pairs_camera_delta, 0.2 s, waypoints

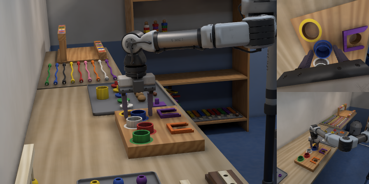R -1 66 1446, 5 97 24, 99 -9 14, 66. Base. Camera 481, -5 -97 -25

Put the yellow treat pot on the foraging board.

position x=-1 y=-19 z=-3 | base forward=+0 left=+0 turn_left=+0.0
